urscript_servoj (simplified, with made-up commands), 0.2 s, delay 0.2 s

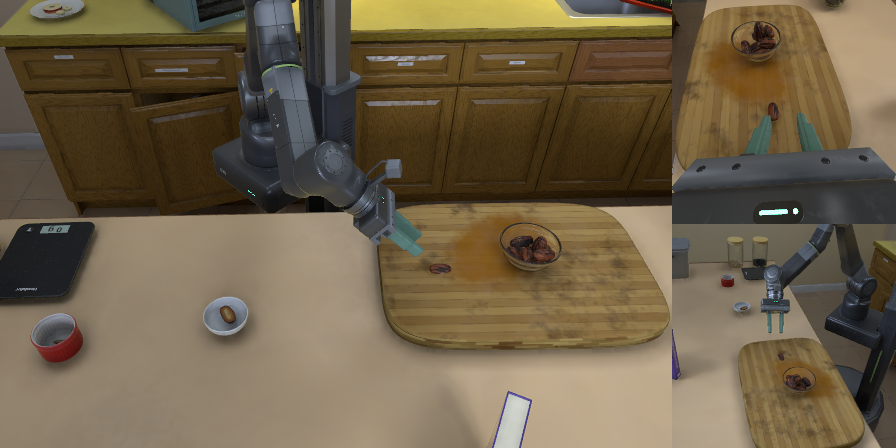R joints -61 40 89 -117 -50 -117, 181 601 123, -47 57 -68, 72 69 8, 34. Torso joints 444. Camera 786 1039 836, -50 -54 -67, -73 69 0
servoj([-1.0697, 0.7010, 1.5615, -2.0365, -0.8695, -2.0486])
rq_move(177)
set_torso([0.444])

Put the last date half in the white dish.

servoj([-1.1497, 0.7869, 1.4966, -2.0460, -0.8898, -2.0566])
rq_move(176)
